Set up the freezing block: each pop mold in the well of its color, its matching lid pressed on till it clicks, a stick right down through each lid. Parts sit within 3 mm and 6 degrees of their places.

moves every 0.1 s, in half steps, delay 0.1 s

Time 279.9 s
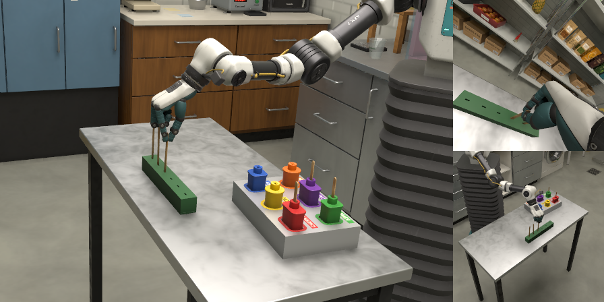C521 R473627592497600499406497467000t515538624i517550625m506544571r490540563l479539557e562587649

R503468503t501509497m500500497r500500497l501501498
R504446501m500500497r500500497l500500498
R504430501
R521424498t501510497m500500497r500501497l500500498
R554426494500502500500
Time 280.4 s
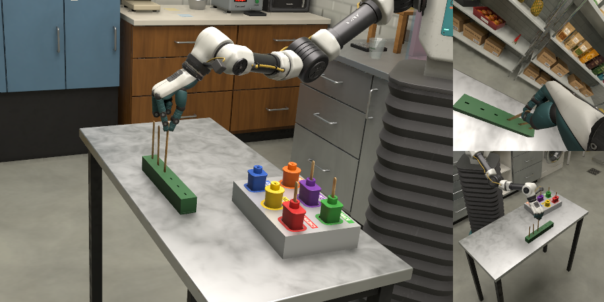C521 R473618592497600499406497467000t515538624i517550625m506544567r490540559l479540553e560585650

R584438488m500500497l500501498
R603452487500504500500m500501498r499501499
R612462485
R614466484501504498500
R613468483t502510497r500501499l500501500
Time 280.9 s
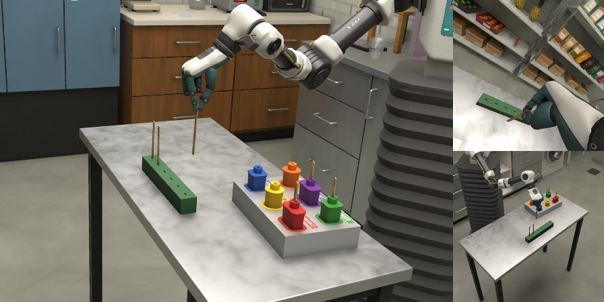C521 R492604590497600499405496469000t515538624i517550625m506545563r490542557l478541551e565592653

R613470483499502498500
R613470483499502498500
R614468484501504498500
R613468483501504498500
R615468482
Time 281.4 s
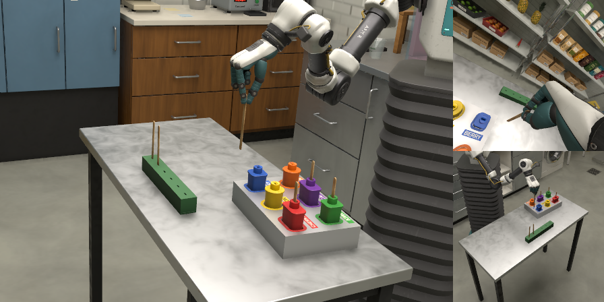C521 R523596585497600498404497472000t515538624i517550625m506545563r490542556l478542551e583602641

R611478483500502500500
R606492484500504500500
R584510490
R549524495
R519524499
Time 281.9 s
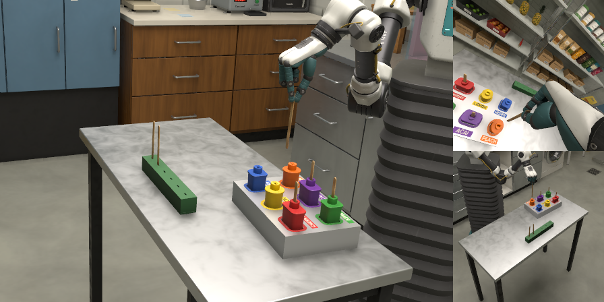C521 R548595581497600498403497475000t515538624i517550625m506545563r490542556l478542551e606605632

R506514500
hold
hold
R504496501
hold
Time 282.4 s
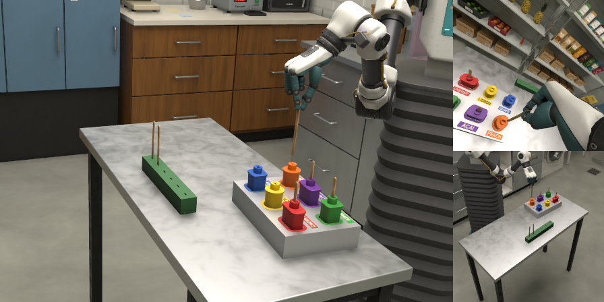C521 R549598581498600498403497475000t515538624i517550625m506545563r490542556l478542551e607606632

hold
R502498501
hold
hold
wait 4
R502508499496502499500t502510496i501493497r500501500
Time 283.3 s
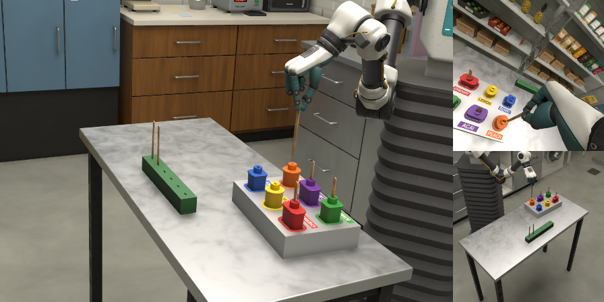C521 R549598581498600498403497475000t515538624i517550625m506545563r490542556l478542551e607606633

R502518499494504498500
R504524499496504499500
R504520499
R504516499
R502514501
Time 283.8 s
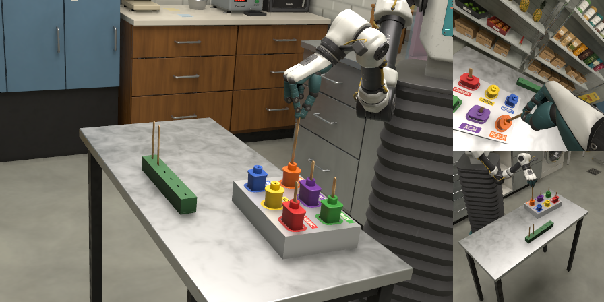C521 R549603580498600495403497477000t515537624i517549625m506545563r490543556l478542551e609608636

R502510501i501496499
R502506501
hold
Rt502511497i501493498
hold
R504502501
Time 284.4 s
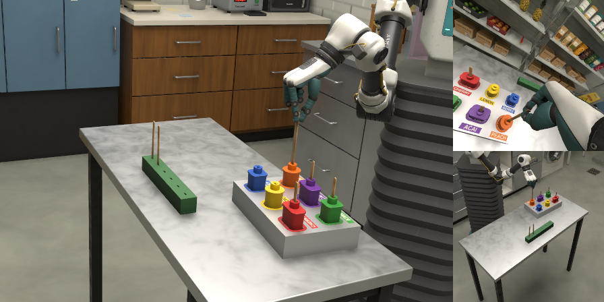C521 R549605580498600495403497477000t516539624i517551626m506545563r490543556l478542551e609609636

hold
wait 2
Rt502512495i502487495
Rt502513495
hold
Ri501487495
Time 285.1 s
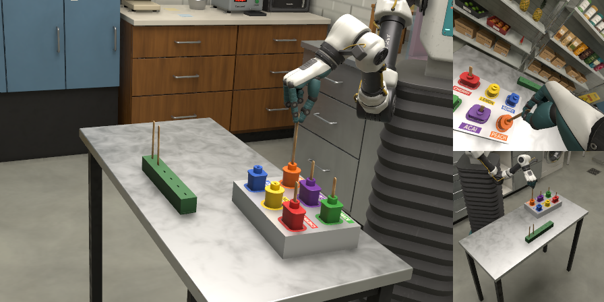C521 R549605580498600495403497477000t516540624i518551626m506545563r490543556l478542551e609609637

hold
hold
R504516501
R504538501
R506560502500502500500
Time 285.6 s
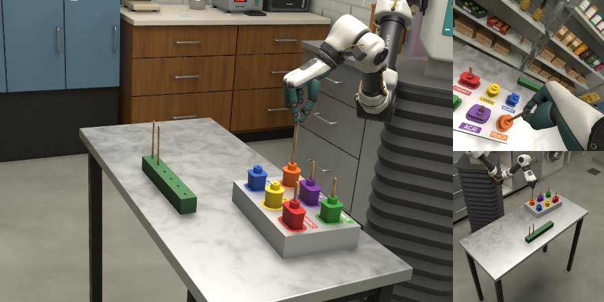C521 R549606580498600495403497477000t515540624i517551626m506545563r490543556l478542551e609609637

R504572501
R504576501
R502572501
R502554501
R502534501
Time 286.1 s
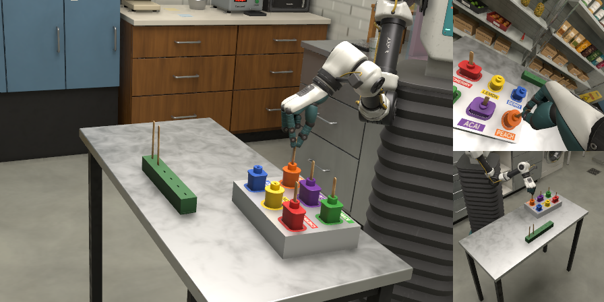C521 R549624580498600495403497478000t515540624i517551626m506545563r490543556l478542551e613615646

R504518501
hold
hold
Rt501507498i501493498
Rt500499500i500499500
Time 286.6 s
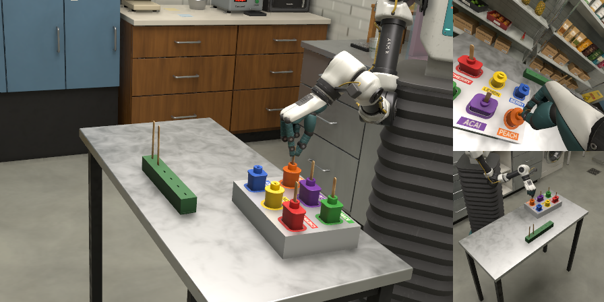C521 R549626580498600494403497478000t515540624i517551626m506545563r490543556l478542551e614615647

Rt500498500i500502500
Rt500496500i499504500
Rt500493500i499510500m500499503r500499502l500499501
Rt500493500i499509499m500499505r500500504l501498505
Rt500498501i499505500m500497505r500499504l500499503
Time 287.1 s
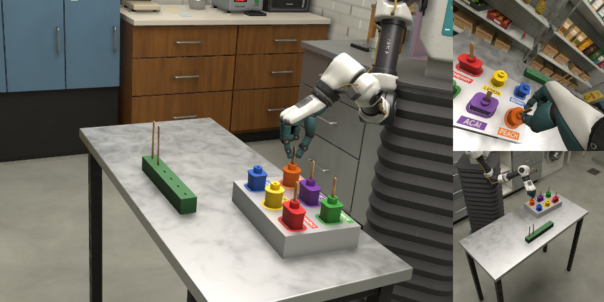C521 R549627580498600495403497478003t515533624i516558626m506544565r490543557l478541552e614615648

Rt500501500m500500506r500499503l501498503
Rm500500505r500497504l501498503
Ri500499500m500501504r500498504
hold
Rm500500502r500500502l500500501
